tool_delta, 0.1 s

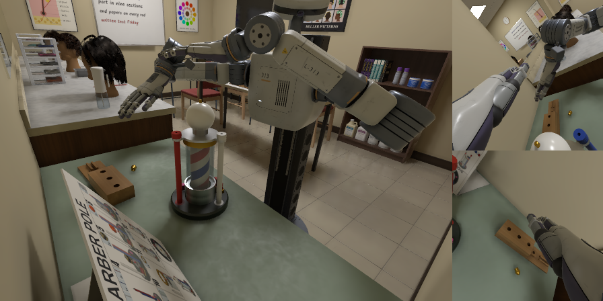R -228 247 751, 0 100 0, -66 0 -75, 29, tips 55 104 74, 27 143 97, 4 153 102, -18 144 98, -40 123 85. L -79 110 620, -42 88 22, 78 47 -40, 30, tips 57 -103 75, 27 -143 97, 4 -153 102, -18 -142 100, -40 -119 89. Base. Camera 470, 2 44 90, 100 -5 0

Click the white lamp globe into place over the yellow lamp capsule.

R500500500500500500499t501500499i500500500m500500500r500500500 L500510518500500500499t499500500i500500500m500500500r500497497l501496497
